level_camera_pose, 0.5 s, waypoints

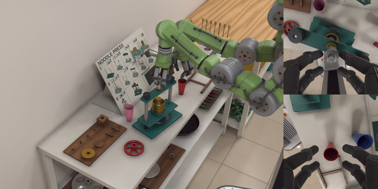R 205 1066 1539, 0 100 0, -68 0 73, 45, tips 18 -31 146, 18 31 147, -18 31 147, -18 -31 147. L 106 965 1328, 0 100 0, 39 1 92, 30, tips 19 23 147, 18 -23 147, -18 -22 146, -18 22 146. Base. Camera 1216, 1 62 79, 100 -1 0
R551767635500600500432500573045t500500500i500500500m500500500r500500500 L527741582500600500539501592030t500500500i500500500m500500500r500500500 B500500500

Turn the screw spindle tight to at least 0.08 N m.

Ri500501500m500501500r500501500 L526741587500600500432500574030t500501499r500501500
